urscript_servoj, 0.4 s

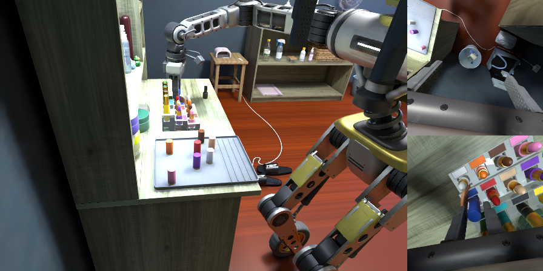R joints 94 67 -105 85 -87 79 -137, 461 -419 80, 0 0 -100, 43 90 0, 29. L joints 134 37 -107 72 -60 110 -144, 460 241 407, 0 0 -100, 0 100 0, 110. Torso joints 332. Base. Camera 680 458 469, -30 -79 -53, -94 33 5
servoj([1.6418, 1.1641, -1.8252, 1.4859, -1.5249, 1.3842, -2.3869]) # right
rq_move(188) # right
servoj([2.3373, 0.6385, -1.8616, 1.2644, -1.0413, 1.9261, -2.5100]) # left
rq_move(0) # left
set_torso([0.332])
set_base([0.000, 0.000, 0.0000])

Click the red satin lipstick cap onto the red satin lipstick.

servoj([1.6648, 1.1698, -1.8128, 1.4931, -1.5208, 1.4182, -2.3857]) # right
rq_move(176) # right
servoj([2.3373, 0.6399, -1.8617, 1.2664, -1.0414, 1.9255, -2.5095]) # left
